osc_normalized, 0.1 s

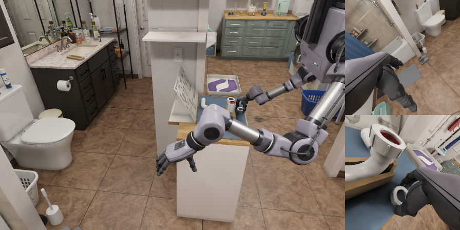R 230 -517 27, 0 0 -100, 50 -87 0, 53, tips 15 13 125, 23 80 125, 5 81 126, -11 40 66, -27 38 59. L 593 425 331, 0 0 -100, -100 0 0, 96, tips 15 12 123, 26 -105 124, 5 -106 125, -16 -106 122, -40 -102 103. Base. Camera 522 996 919, 12 -83 -54, -99 -14 -2

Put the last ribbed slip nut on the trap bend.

[0.000, 0.000, 0.000, 0.000, 0.000, 0.000, 0.08, 0.000, -0.030, 0.000, 0.002, 0.020, 0.000, 0.000, 0.016, -0.006, 0.000, 0.000, 0.000, 0.000, 0.000, 0.000, 0.000, 0.000, 0.000, 0.000, 0.000, 0.000, -1.00, 0.000, 0.000, 0.000, 0.000, 0.000, 0.000, 0.000, 0.000, 0.000, 0.000, 0.000, 0.000, 0.000, 0.000, 0.000, 0.000, 0.000, 0.000]
